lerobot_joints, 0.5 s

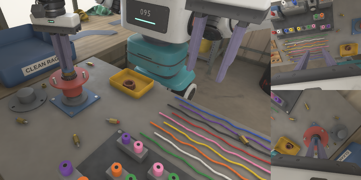R joints 117 22 -100 85 -65 92 32, 471 -83 1009, 1 0 -100, 50 -87 0, 12. L joints 142 60 -108 98 120 -114 40, 378 340 1118, 0 0 -100, 0 -100 0, 56. Torso joints 291. Base. Camera 740 432 1326, -62 -49 -62, -63 77 2
{"right_j1.pos": 117.1, "right_j2.pos": 21.8, "right_j3.pos": -100.3, "right_j4.pos": 85.4, "right_j5.pos": -65.3, "right_j6.pos": 92.3, "right_j7.pos": 32.2, "right_grip.pos": 10, "left_j1.pos": 141.8, "left_j2.pos": 60.0, "left_j3.pos": -107.8, "left_j4.pos": 97.7, "left_j5.pos": 119.6, "left_j6.pos": -113.7, "left_j7.pos": 40.1, "left_grip.pos": 44, "t1.pos": 290.8, "forward.pos": 0.0, "left.pos": 0.0, "turn_left.pos": 0.0}

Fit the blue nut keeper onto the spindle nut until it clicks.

{"right_j1.pos": 118.0, "right_j2.pos": 21.3, "right_j3.pos": -99.6, "right_j4.pos": 84.1, "right_j5.pos": -64.4, "right_j6.pos": 94.0, "right_j7.pos": 31.8, "right_grip.pos": 44, "left_j1.pos": 141.9, "left_j2.pos": 59.9, "left_j3.pos": -107.7, "left_j4.pos": 97.5, "left_j5.pos": 119.6, "left_j6.pos": -113.8, "left_j7.pos": 40.1, "left_grip.pos": 44, "t1.pos": 290.5, "forward.pos": -0.2, "left.pos": 0.0, "turn_left.pos": 0.0}
